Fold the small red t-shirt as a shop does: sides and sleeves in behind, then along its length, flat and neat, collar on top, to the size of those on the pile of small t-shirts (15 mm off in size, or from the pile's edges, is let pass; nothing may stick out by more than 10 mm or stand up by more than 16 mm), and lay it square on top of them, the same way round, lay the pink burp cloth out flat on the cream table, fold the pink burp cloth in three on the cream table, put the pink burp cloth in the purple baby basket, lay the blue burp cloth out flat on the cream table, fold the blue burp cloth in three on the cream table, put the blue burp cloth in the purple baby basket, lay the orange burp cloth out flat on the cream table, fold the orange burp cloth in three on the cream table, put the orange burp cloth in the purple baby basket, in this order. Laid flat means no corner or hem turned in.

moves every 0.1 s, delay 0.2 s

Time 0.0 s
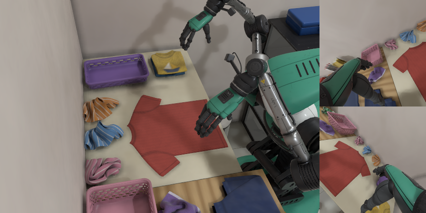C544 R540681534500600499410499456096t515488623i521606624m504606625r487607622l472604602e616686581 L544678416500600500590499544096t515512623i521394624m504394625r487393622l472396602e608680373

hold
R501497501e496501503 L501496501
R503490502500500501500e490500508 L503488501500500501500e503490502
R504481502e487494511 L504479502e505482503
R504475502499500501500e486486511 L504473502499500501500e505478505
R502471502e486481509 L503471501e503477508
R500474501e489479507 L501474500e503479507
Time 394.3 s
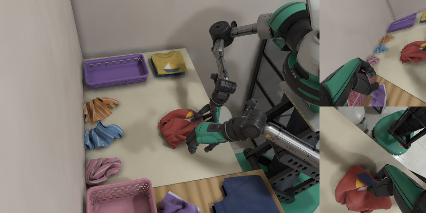C544 R542742477419556483555583512002t517536626i522553626m504554626r488545621l472549610e572685561 L535692403488599506591514461020t515470625i521436625m504435625r487435622l472433609e637666355

R513502502499500501500
R508501501500500501500
hold
hold
hold
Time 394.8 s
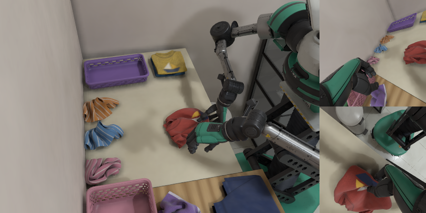C544 R548743478418554483553584511002t517536626i522553626m504554626r488545621l472549610e573686562 L535692403488599506591514461020t515470625i521436625m504435625r487435622l472433609e637666355

hold
B499500500
B491500500
B476500501
B461500501
B453500501
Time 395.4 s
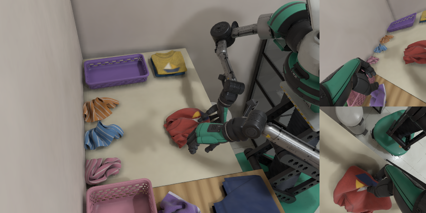C544 R550744478418555483554584511002t517536626i522553626m504554626r488545621l472549610e574686563 L536693403488599506591513461020t515470625i521436625m504435625r487435622l472433609e638666355

B453500501
B461500501
B476500501
hold
hold
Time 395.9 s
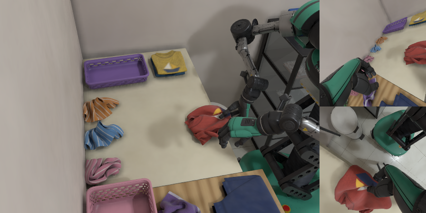C544 R573742483418554482553584511002t517536626i522553626m504554626r488545621l472549610e596686567 L561691408487599506591514462020t515470625i521436625m504435625r487435622l472433609e660666360

hold
hold
hold
hold
hold
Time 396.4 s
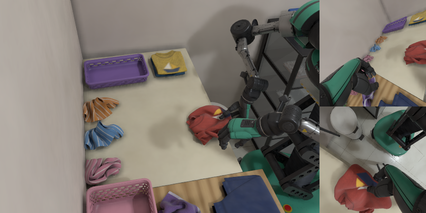C544 R573743483418554482553584511002t517536626i522553626m504554626r488545621l472549610e597686567 L560692408488599506591514462020t515470625i521436625m504435625r487435622l472433609e662666360

hold
hold
hold
R501502500
R501505500500500501500
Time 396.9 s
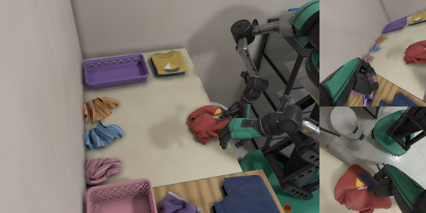C544 R573743483418554482553584511002t517536626i522553626m504554626r488545621l472549610e598686567 L560692408488599506591514462020t515470625i521436625m504435625r487435622l472433609e662666360

R501506500
R501506500
R502507500500500501500
R502506501
Rt500520493i499492497m501497498r500504501l499504500
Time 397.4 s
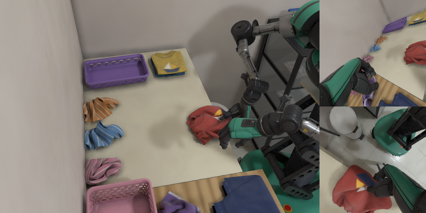C544 R573746483417554482552584511002t517536626i522553626m504554626r488545621l472549610e598687567 L560692408488599506591514462020t515470625i521436625m504435625r487435622l472433609e662666360

R500501501500501500500t499506497i499503500m500503499r500511501l499508500
R500500500t499496498i499504498m500508499r499514501l500513500
Rt499495499i500511500m500508500r500510500
Rt499495499i500509497m500506500r500509500l500508500
Ri500508498m500502500l500504500
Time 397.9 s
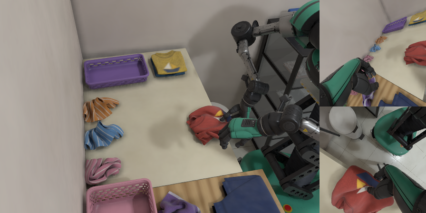C544 R574747483417553483552585511008t515534625i521556626m504560625r487557622l472559610e598688567 L560692408488599506591514462020t515470625i521436625m504435625r487435622l472433609e662666360

Rt500499500i500502500r500503500
Rt500497500i500502501m500502500r500504500l501504500
R501500500t500493500i500506501m500507500r500508500l501509500
Rm500507500
hold
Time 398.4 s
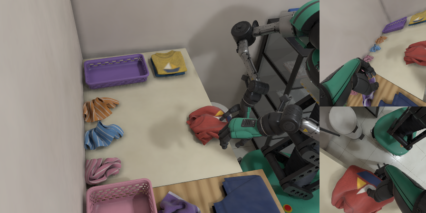C544 R574747483417553483552585511021t515529624i521565625m504564625r487565621l472567610e598688567 L560692408488599506591514462020t515470625i521436625m504435625r487435622l472433609e662666360

hold
hold
Rt500497500i500502500m500502500r500502500l500502500
R501499500t500492500i500508500m500508500r500508500l500507500
Rt500492500r500508500l500507500
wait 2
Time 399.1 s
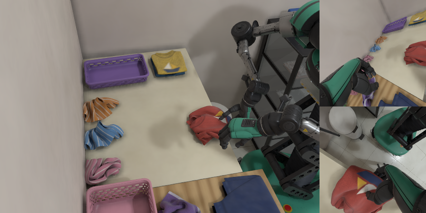C544 R574747483417553483552585511038t515521624i521573625m504573625r487574622l473576610e598688567 L560692408488599506591514462020t515470625i521436625m504435625r487435622l472433609e662666360

hold
Rt500498500i500502500m500502500r500502500l500502500
Rt500493500i500507500m500507500r500507500l500508500
R501500500t500492500i500508500m500508500r500508500l500508500
hold
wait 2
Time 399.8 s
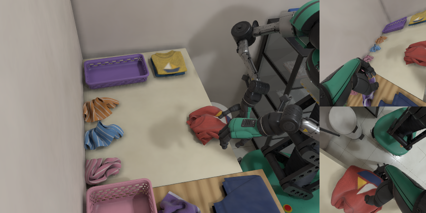C544 R574747483417553483552585511059t514510624i521584625m504584625r487585622l472588609e598688567 L560692408488599506591514462020t515470625i521436625m504435625r487435622l472433609e662666360

R503499501t501498500i500502500m500502500r500502500l500503499
R516499504t501497500i500503500m500503500r500503500
R528498508t500498500i500502500m500502500r500502500
R530497509t500496500i500504500m500504500r500504500l499504499
R523496508499500500500t500498500i500502500m500502500r500502500l499503499
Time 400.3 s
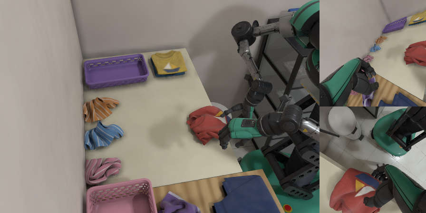C544 R579747484417553483552585511068t515505624i521589625m504589625r487589621l473590609e599688567 L560692408488599506591514462020t515470625i521436625m504435625r487435622l472433609e662666360

R513496506496502499500t500497500i500503500m500503500r500502500l500503499
R504495505493505498500t500498500r500501500
R500493506491506497500
R499491507490507496500i500501500r500501500l500501500
R499490508490507496500t500499500r500501500
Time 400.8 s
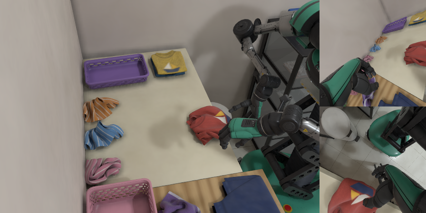C544 R587744488417554483554584502075t515502624i521592626m504592625r487592622l473594607e602689573 L560692408488599506591514462020t515470625i521436625m504435625r487435622l472433609e662666360

R499491507491506497500
R500494504494503498500
hold
R500499500
hold
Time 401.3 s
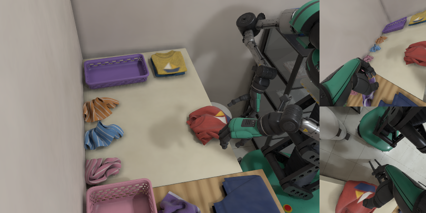C544 R587741491419556482559579485077t515501624i521593626m504592625r487593622l473593608e607685582 L561692408488599506591514462020t515470625i521436625m504435625r487435622l472433609e662666360

R500499501499501500500m500501500r500501500
R499495504495503499500
R499491507491506497500t500499500i500501500m500501500l500502499
R499489509489507496500
R498489509489508496500t500499500i500501500m500501500r500501500
R498490509488508496500l499503499
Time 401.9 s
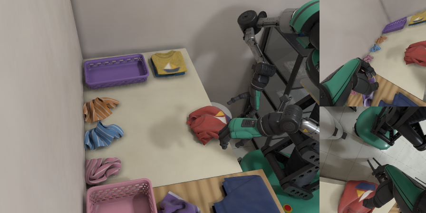C544 R586739492420557482560577477078t515500624i521593626m504593625r487594622l473593608e609683586 L560692408488599506591514462020t515470625i521436625m504435625r487435622l472433609e662666360

R499492508488508496500t500499500i500501500m500501500r500501500 Lt500502500i500498500m500499500r500499500l500499500
R498493507488508496500l499503499 L502502503501499502500
R498494507487508495500t500499500i500501500m500502500r500501500l500502499 L504505505501499504500t500503500i500497500m500498500r500497500l500497500
R498494507486508495500i500501500 L505506506501499505500m500498500
R498495507486508496500t500499500i500501500r500502500 L506506507502499505500t500503500i500498500m500497500r500497500l500497500
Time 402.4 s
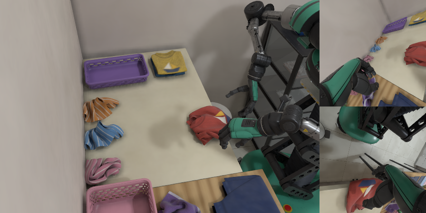C544 R586734496422560481561564453080t515499624i521594626m504594625r487595622l472595607e618676596 L561692408487599506591515462022t515472625i521434625m504435625r487434622l472432609e663666360

R497495507487509496500i500501500 L506506507502499505500i500498500r500498500
R497495507486509495500t500499500i500501500m500501500l499503499 L505506508502499505500t500502500m500498500r500498500l500498500
R497495506486509495500t500499500i500501500 L505507508502499505500t500503500i500497500m500497500r500497500l500497500
R497495507486509495500t500498500i500501500m500502500r500501500l499503499 L506507508502498505500
R497496506485510495500i500501500 L506508509502498506500t500504500i500497500m500497500r500497500l500497500
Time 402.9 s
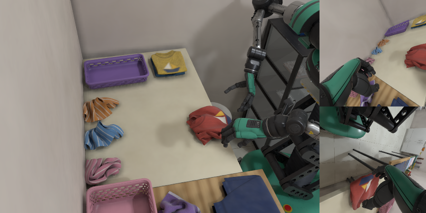C544 R584731500425563478556543429083t515498624i521596626m504596625r487597622l473595607e627668604 L563695412477597509590524465029t515475625i521431625m504431625r487431622l472429609e669666359

R497496506485510495500i500501500r500502500l500501499 L507508510502499506500t500502500
R497497505485509495500 L507508511502499506500t500504500i500496500m500496500r500496500l500496500
R497497505485509495500t500499500i500501500m500501500l500502499 L507509511502498506500t500502500i500498500m500498500r500498500l500498500
R496498504485510495500 L507510512503498506500t500505500i500496500m500496500r500496500l500496500
R496498503486510495500 L507509511503499506500m500497500
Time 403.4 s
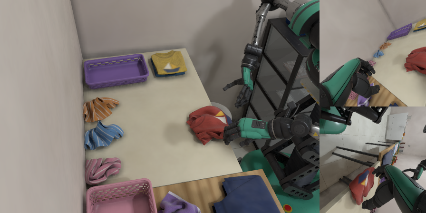C544 R583729503428564474545516412087t515496624i521598626m504598625r487599622l472596606e635662608 L566699417467594511588535468037t515479625i521427625m504427625r487426622l472424610e674666358

R499499502491506497500 L505505507
L502501503500500502500
hold
R500500499 L500500500500500500500
hold
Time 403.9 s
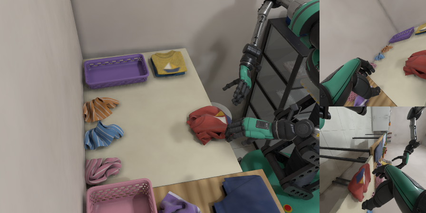C544 R582728504429564471534495406089t515495624i521599626m504599625r487599622l472598605e638659609 L568703421459590513585543471046t515484625i521423625m504423625r487422622l472421610e677667358

hold
hold
Re499500500
Re499500500
R500500499500499500500e499500500
Re499501500
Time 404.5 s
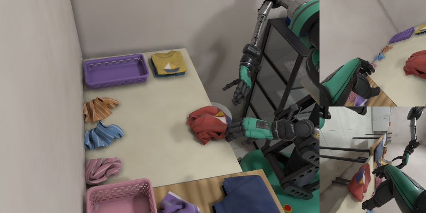C544 R582728504429564471534495406089t515495624i521599626m504599625r487599622l472598605e638659609 L568703421459590513585543471046t515484625i521423625m504423625r487422622l472421610e677667358

Re500500500
Re500500500
R500499499e500500500
Re500501500
Re500500500
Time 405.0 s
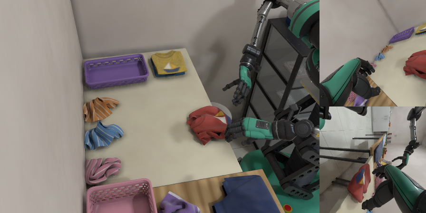C544 R582728503429564470535495406089t515495624i521599626m504599625r487599622l472598605e638659609 L568703421459590513585543471046t515484625i521423625m504423625r487422622l472421610e677667358

R500499500e499500501
Re500500500
Re500501499
R500499499e500500500
Re500500500
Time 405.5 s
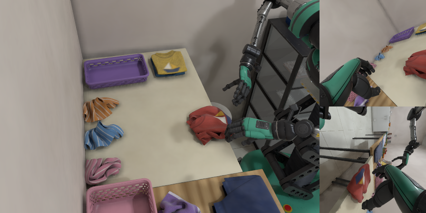C544 R582728503429564470535495406089t515495624i521599626m504599625r487599622l472598605e637660609 L568703421459590513586543471046t515484625i521423625m504423625r487422622l472421610e677667358

R500499500e499500500
R500499500e500500500
Re500500500
Re500500500
R500499499499500501500e500500500
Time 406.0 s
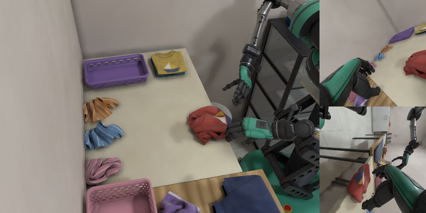C544 R582728503429564470535495406089t515495624i521599626m504599625r487599622l472598605e637660609 L568703421459590513585543471046t515484625i521423625m504423625r487422622l472421610e677667358

Re475468492
R500499500499501500500t500499500i500501500m500501500r500501500e500499501 L500501501t500502500i500497500m500497500r500497500l501497500
R499500502496503498500e501498501 L502503504501499502500
R498500503492506497500e502498501 L504505507502499504500m500498500
R498500503490507497500i500501500m500501500r500501500l500502499e502499501 L506507509502499505500t501502500i500498500m500499500r500498500l500498500
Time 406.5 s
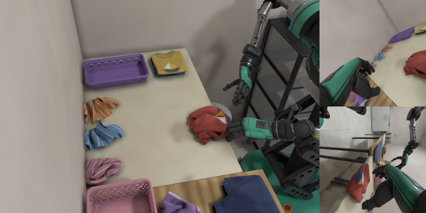C544 R582728503429563470535494406089t515494624i521599625m504599625r487599622l472598605e637660609 L568703422459590513585543471047t514484625i521423625m504422625r487422622l472420610e677667358

R498498502488508496500e501499500 L506508510502499505500t501503500i500497500m500498500r500497500l500498500
R499497501485508495500e501498500 L506508511502499506500
R500497499482509494500t500499500m500501500r500501500e500499500 L507509513502498506500t500504500i500496500m500496500r500496500l500497500
R501497498479510493500 L508510515502498507500l500497500
R503498497478509493500i500501500m500502500r500502500l500501499 L508511516502498507500t500504500i500496500m500496500r500497500l500496500
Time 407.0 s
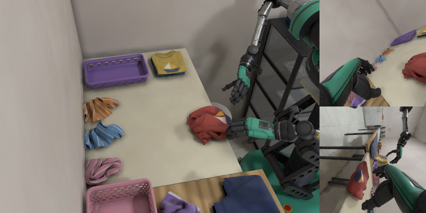C544 R580729505429564470525483405092t515494624i521601625m504600625r487600622l472600605e638659609 L570706426451586515582551474054t515488625i521418625m504419625r487417622l473416610e679670358

R501498499482508494500 L508512516502498507500t500504500i500497500m500496500r500497500l500497499
R498500501486509495500t501499500i500501500l500502499 L508512517501498507500t500504500i500496500m500496500r500496500
R498501501487509495500 L508512517501498506500t500505500i500496500m500496500r500496500l500497499
R499501501487509495500t500499500i500501500m501501500r501501500 L508512517501498506500t500504500i500496500m500496500r500496500l500498500e500521508
R499501501487508495500t500499500e503512500 L508512517502498506500t500505500i500496500m500496500r500496500l500498499
